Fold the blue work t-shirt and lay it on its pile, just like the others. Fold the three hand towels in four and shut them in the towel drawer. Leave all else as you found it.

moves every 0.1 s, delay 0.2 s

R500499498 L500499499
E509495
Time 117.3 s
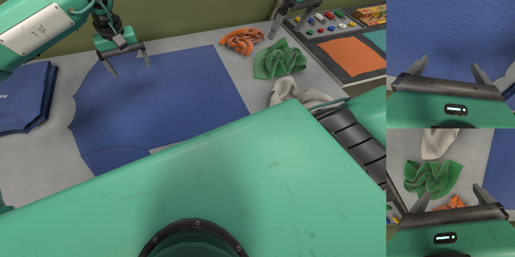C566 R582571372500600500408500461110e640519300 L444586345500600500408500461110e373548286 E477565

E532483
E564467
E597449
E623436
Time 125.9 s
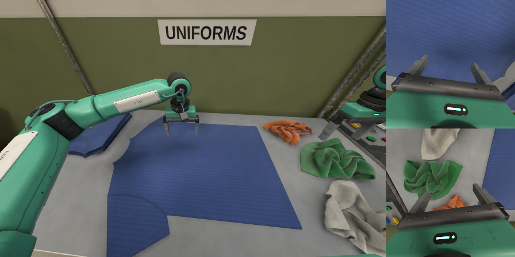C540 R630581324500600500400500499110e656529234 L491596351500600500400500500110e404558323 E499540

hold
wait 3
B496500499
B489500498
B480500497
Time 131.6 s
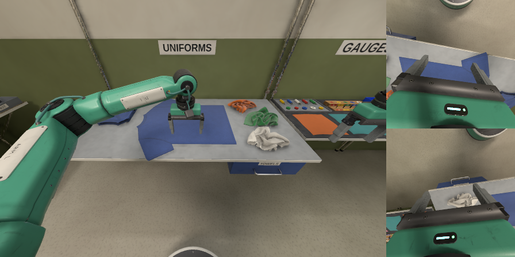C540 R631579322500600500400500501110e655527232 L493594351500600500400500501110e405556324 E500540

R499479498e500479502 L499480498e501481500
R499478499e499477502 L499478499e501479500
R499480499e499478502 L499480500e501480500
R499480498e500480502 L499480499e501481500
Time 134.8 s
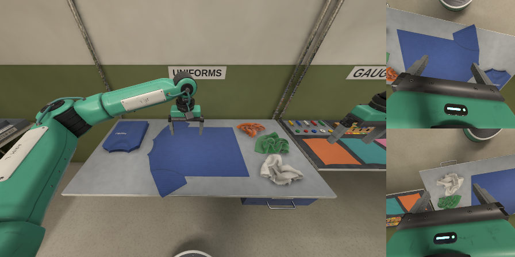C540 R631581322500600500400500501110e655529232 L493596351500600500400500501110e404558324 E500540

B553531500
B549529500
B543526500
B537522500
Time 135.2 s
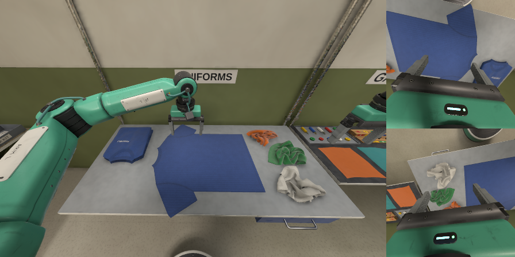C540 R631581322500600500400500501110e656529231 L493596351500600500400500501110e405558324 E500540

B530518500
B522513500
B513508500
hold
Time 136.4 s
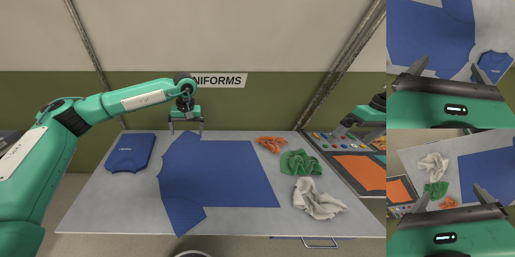C540 R631581322500600500400500501110e656529232 L493596351500600500400500501110e405558324 E500540

hold
L498500499
R498503499e499502503 L498504500e501505500
R499510499e499509502 L499510499e502512501
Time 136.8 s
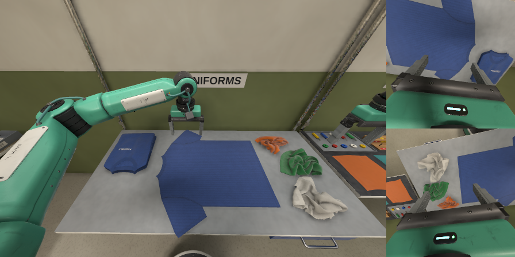C540 R631581322500600500400500501110e656529232 L493596351500600500400500501110e404558324 E500540

R499517498e499517502 L499517498e502519501
R499521498e500521502 L499522499e501523500
R499525498e500522503 L499525499e501524500
R499524499e500521503 L499524499e501523500
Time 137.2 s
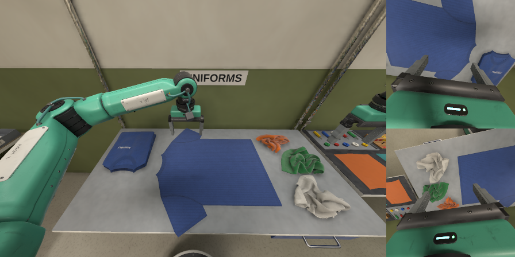C540 R631582322500600500400500501110e656529232 L493596351500600500400500501110e405558324 E500540

R499521499e500520502 L499522498e501522500
R499518498e499518502 L499519499e501521500
R499520498e499519502 L499520499e501522501
R499520498e499520502 L499520498e502522501
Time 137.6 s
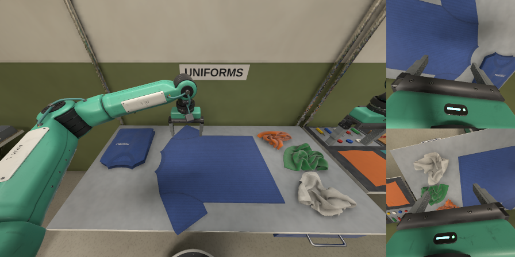C540 R631583322500600500400500501110e656530232 L493598351500600500400500501110e404559324 E500540

R499520499e499520502 L499521498e501523500
R499521499e499521502 L499521499e501523500
R499521498e500521502 L499521499e501523500
R499517498e499518502 L499517499e502520501
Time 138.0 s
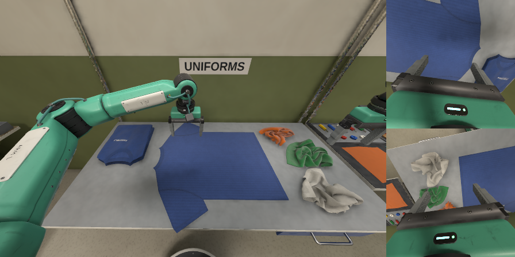C540 R631583322500600500400500501110e656530232 L493597351500600500400500501110e404559324 E500540

R499510498e498513502 L499511499e502515501
hold
hold
hold
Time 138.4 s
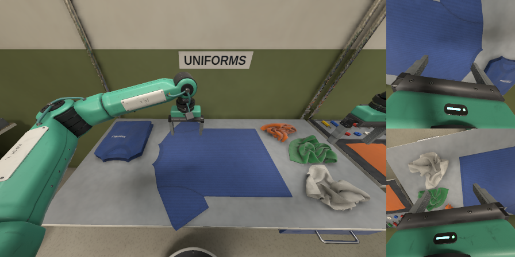C540 R631581322500600500400500501110e656529232 L493596351500600500400500501110e405558324 E500540

hold
R499500499
hold
R500502498500498500500
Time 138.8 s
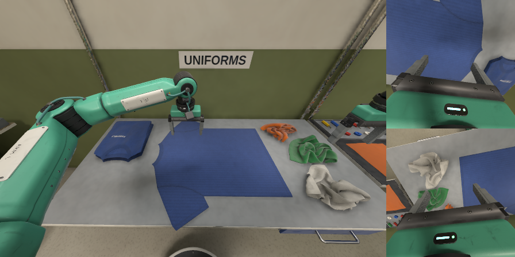C540 R631581322500600500400500501110e656529232 L493596351500600500400500501110e405558324 E500540

R503509495500494500500
R507518492500489500500e505515496
R508528491499484500500e506520495
R506536490499479500500e507528496
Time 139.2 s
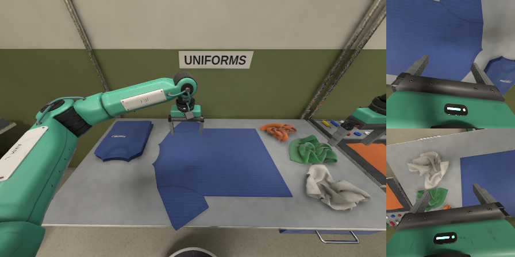C540 R633586321500600500400500492110e657533231 L493596351500600500400500501110e405558324 E500540

R502544491499473501500e508536497
R496549493499468501500e507541502
R487551495499464501500e506546506
R479551499500460501500e505549511
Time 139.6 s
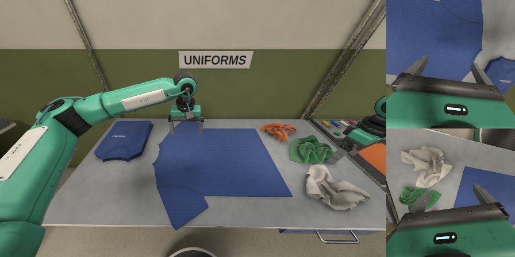C540 R634604318499600498411498454110e660547230 L493596351500600500400500501110e405558324 E500540

R472547503501459501500e502550516
R467542506501460501500e499546521
R465534508502461500500e496539523
R465527509502465500500e495531524
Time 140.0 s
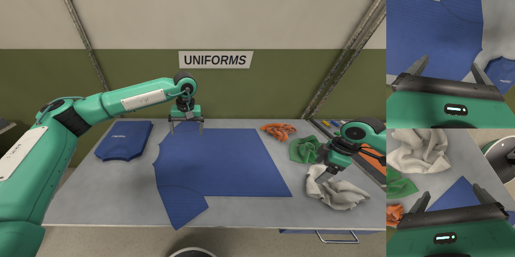C540 R623625319498600497452497412110e661566235 L493596351500600500400500501110e405558324 E500540

R470521506501471500500e495525520
R477513505502479499500e496517515
R486507502501487499500e497509511
R494502501
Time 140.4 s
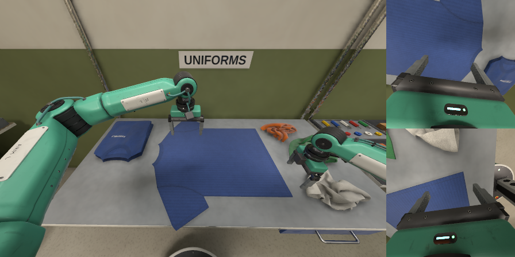C540 R610634323500600499495499400110e659576243 L493596351500600500400500501110e405558324 E500540

hold
hold
R499498498501500500500
hold
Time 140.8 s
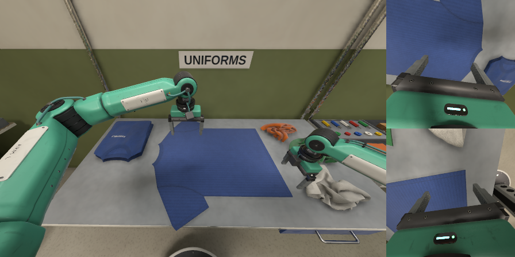C540 R609635323500600499499499400110e659577245 L493596351500600500400500501110e405558324 E500540

R499499499500500500494 L498502495500497500494
R499501499 L498509487500491500500
R499502499500500500493 L497515481500485500494
R499501499 L497517478500483500500
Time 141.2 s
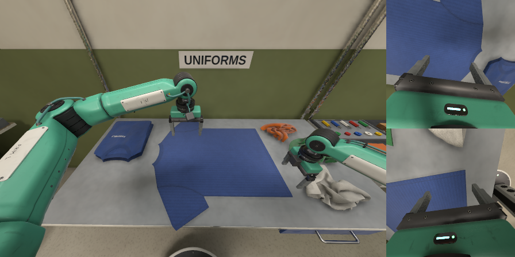C540 R609635323500600500500500400104e659577245 L492598349500600500400500495104e404559324 E500540

R499501499500500500494 L497517478500482500494
R499502499 L497517478500482500500
R499502499500500500494 L497517479500483500494
R499501499 L497517478500483500500
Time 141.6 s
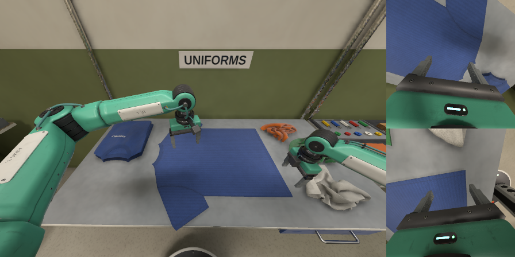C540 R609637323500600500500500400092e659577245 L492605340500600500405500469092e401563323 E500540

R499501499501500500494 L497517478500483500494
R500502499 L497517478500483500500
R500502499500500500494 L497517479500483499494
R499502499 L497516479500482499500
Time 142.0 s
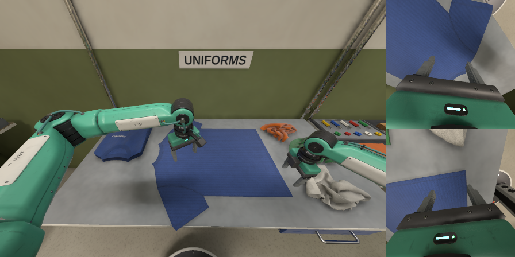C540 R609638323500600500500500400080e659577244 L491613331500600500416500446080e399568322 E500540

R498502499500500500494 L497517478500482500494
R499501499 L497517478500483500500
R499501498500500500494 L497517478500483500494
R499502498 L497517478500483500500
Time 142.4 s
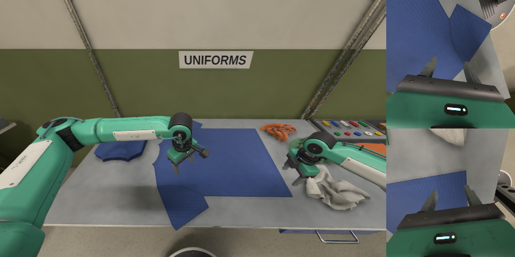C540 R609639323500600500500500400068e659577245 L490621322500600500433500425068e397573321 E500540

R499502499500500500494 L497517479500483500494
R499501499 L497517479500483500500
R499501499501500499494 L498516478500483500494
R499502499 L498517478500482500500
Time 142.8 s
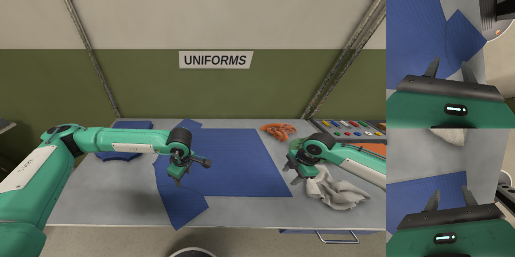C540 R609640323499600500500500400056e659578245 L489629313500600500455500411056e396578320 E500540

R499502499500500500494 L497517478500482500494
R499501499 L497517479500483500500
R499501499500500500494 L497517479500483500494
R499501499 L497517478500483500500e500515496
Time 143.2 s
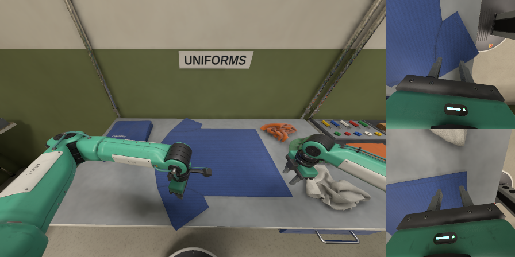C540 R609641323500600500500500400044e658578245 L488636304500600500480500402044e397585318 E500540

R499501499 L497514481500485500500e500511497
L498507490e500507498
Le499503499
L500499499500500499500
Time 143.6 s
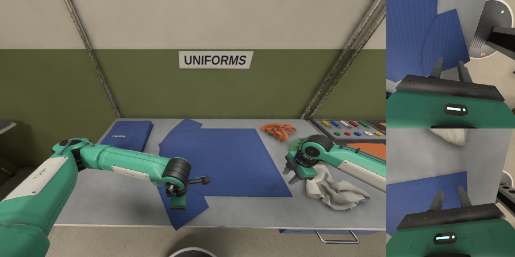C540 R609642323500600500500500400038e658578245 L487642298500600500499500400038e397591317 E500540

hold
L499499499500500500500
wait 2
R499498499 L499499499
L498499499
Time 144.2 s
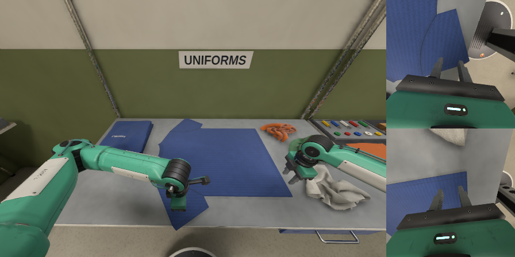C540 R609642323500600500500500400038e658578245 L487642298500600500500500400038e397591317 E500540

R499498498
hold
hold
R499508493 L500508494
R500518487 L500517489
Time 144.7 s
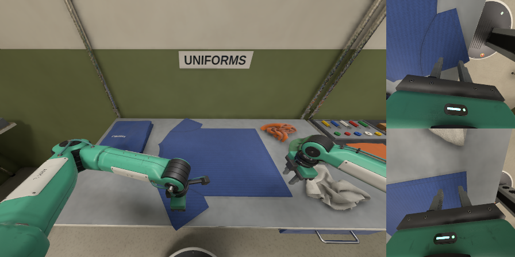C540 R609642323500600500500500400038e659578244 L487642298500600500500500400038e396591316 E500540

R500522486 L500522488
R500522490 L500523491
R499523494 L500524495
R499523496 L499522497
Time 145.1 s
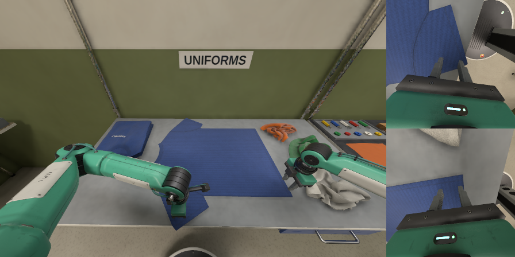C540 R609651318500600500500500400038e659577242 L488651294500600500500500400038e397597315 E500540

R499514498 L499514498
hold
R499499499
hold
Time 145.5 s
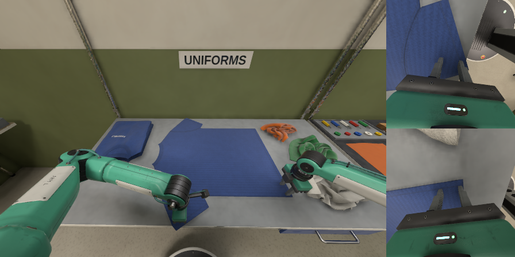C540 R609657318500600500499500400038e659580242 L488657293500600500500500400038e397600313 E500540

hold
L499500499
R499501499 L499501499
R499502499 L499502499
R499502499 L499502499
R500501499 L499502499
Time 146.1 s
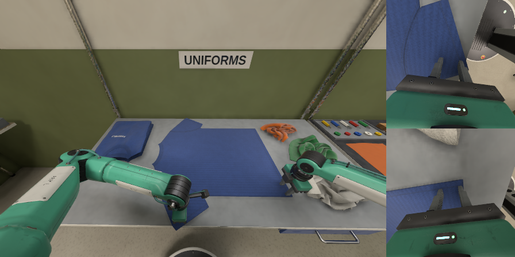C540 R609658318500600500500500400038e659580242 L488658293500600500500500400038e397600313 E500540

R499501499 L499502499
R499501499
hold
hold
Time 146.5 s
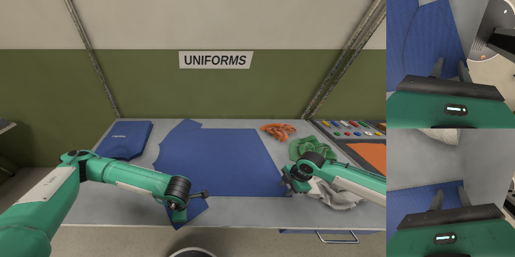C540 R609659318500600501500501400038e659580242 L488659293500600500500500400038e397601313 E500540

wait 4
L499501499
hold
L499501499
R499502499 L499502499
hold
hold
R499501499
hold
R500502499499500500494 L499502499500500500495
hold
R499501499
hold
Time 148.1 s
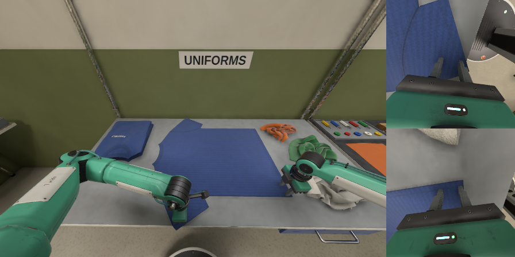C540 R609659318500600500500500400033e659580243 L488659293500600500500500400034e397601313 E500540

R499502499500500500496 L499501499500500500495
hold
R499501498 L499502499
hold
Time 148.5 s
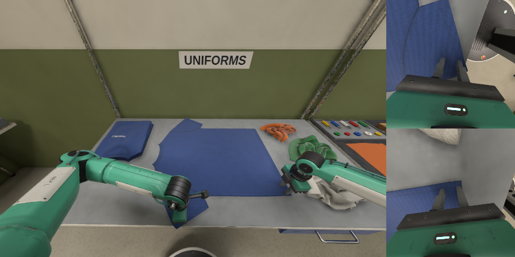C540 R609659318500600501499501400029e659580243 L488659293500600500500500400029e397601313 E500540

R499502498499500500495 L499502499500500500495
hold
hold
hold
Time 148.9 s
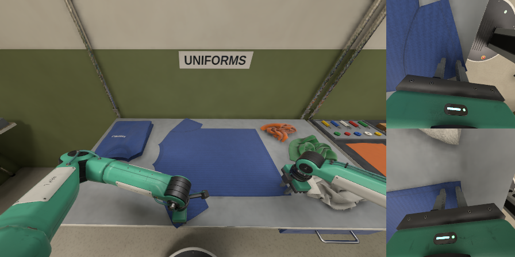C540 R609659318500600500499500400025e658580243 L488659293500600500500500400026e397601313 E500540

R500501498500500500495 L499502499500500500495
hold
R500502498
hold
R499502498499500499495 L499501499500500500494
hold
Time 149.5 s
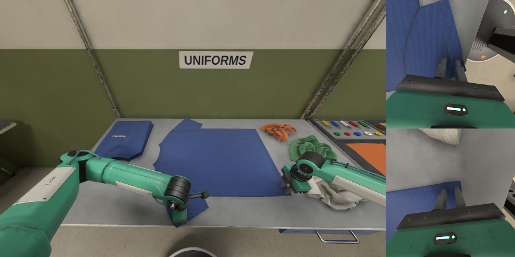C540 R609659318499600501499501400021e659580242 L488659293500600500499500400021e397601313 E500540

L499502500
hold
R500501498500500500494 L499502499500500500496
hold
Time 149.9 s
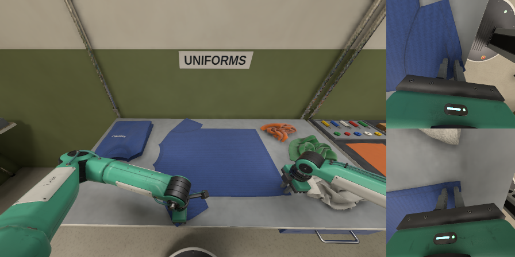C540 R609659318500600501499501400017e658580243 L488659293500600500499500400016e397601313 E500540

R499502499
hold
R500502499499500500497 L499502499500500500496
R500502499499500500497
R499501499
